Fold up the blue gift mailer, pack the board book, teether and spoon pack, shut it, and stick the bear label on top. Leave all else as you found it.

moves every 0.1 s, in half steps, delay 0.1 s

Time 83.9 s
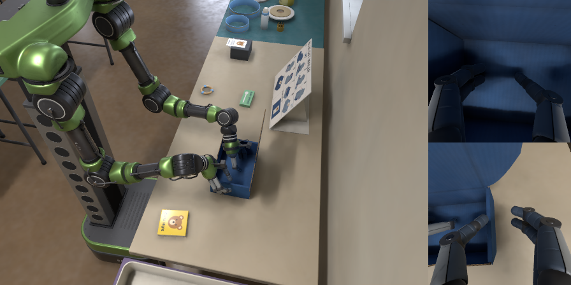C550 R510787435563576486478500403039t500471645i512528646m488527646e389769438 L526811479535594499476508403051t500535646i512467646m488467646e433763533

hold
hold
Lt500493499
Lt500492499
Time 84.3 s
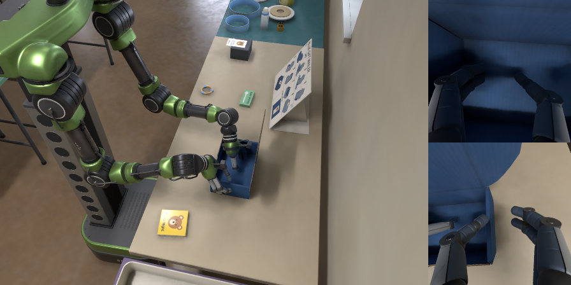C550 R510787434563576485478500403039t500471645i512528646m488527646e389769438 L526811479535594499476508403051t500535646i512467646m488467646e433763533

hold
hold
R500500503
Lt500496501
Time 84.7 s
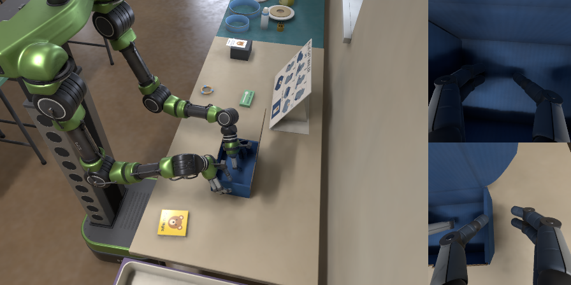C550 R510787435563576485478500403039t500471645i512528646m488527646e389769438 L526811479535594500477508403047t500532645i512467646m488467646e433763533

Lt500497501
Lt500498501
R501502502 L496516508t500499501
R502514506 L496512508
R504528512 L496502508t500500501
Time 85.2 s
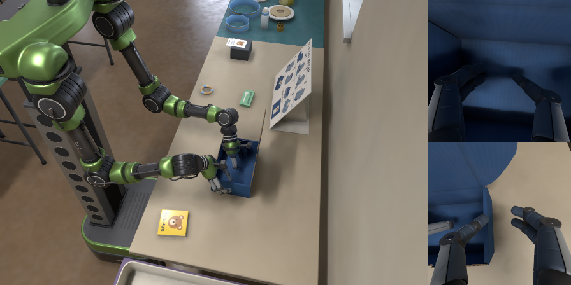C550 R510788435563576485477500403039t500471645i512528646m488527646e389769438 L526811480535594500477509403047t500531645i512467646m488467646e433763533

R503538510 L498474507t500500501
R501538507 L497440505t500500501
R498534501 L498402501t500502500
R494540499 L498384501
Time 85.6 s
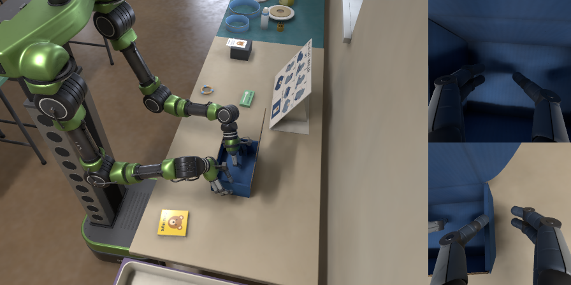C550 R511792436563576485478500403038t500472645i512528646m488527646e388770438 L526807481535594502477510403047t500532646i512467646m488467646e433763533

R496542498t500498501 L500388500t500502499
R496542498t500497502 L501402502
L502438499
R495540497496500508500t500495503 L502472499
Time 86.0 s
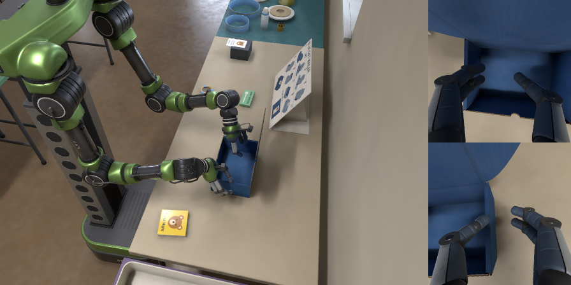C550 R511793437565574487478502403037t500474644i512528646m488527646e388769438 L525787481535594502477511403049t500534645i512467646m488467646e437761531

hold
Rt500494503
Rt500494503
hold
Rt500494504
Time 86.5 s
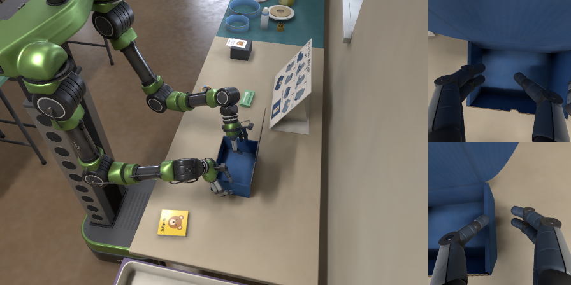C550 R511793436566574487477503403038t500473644i512528646m488527646e387769438 L525783481535594502477511403050t500534645i512467646m488467646e438761530

Rt500493504 L504502499
L506504498
hold
Rt500493503
hold
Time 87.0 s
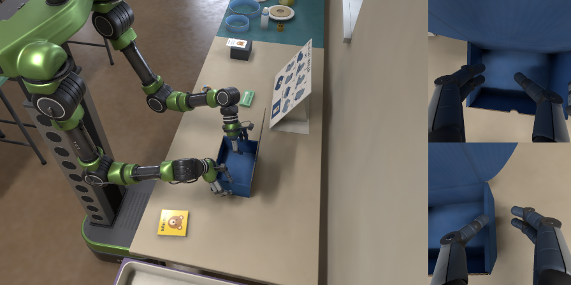C550 R511793436566574488478504403038t500472646i512528646m488527646e387769438 L526783481535594502477511403050t500534645i512467646m488467646e438760530

hold
R496514498t500492502
R497486500
R499458498t500493502
R498438501
R497446503t500502499
